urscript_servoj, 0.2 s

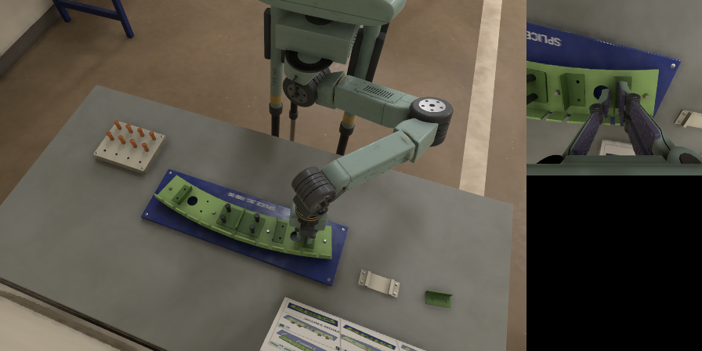R joints -77 103 76 114 73 96 128, 636 131 918, 0 0 -100, -21 98 0, 12. Torso joints 603. Base. Camera 985 176 1823, -45 -20 -87, -36 93 -3
servoj([-1.3412, 1.8004, 1.3340, 1.9846, 1.2658, 1.6842, 2.2366])
rq_move(229)
set_torso([0.603])
set_base([0.000, 0.000, 0.0000])

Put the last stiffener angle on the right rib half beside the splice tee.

rq_move(215)
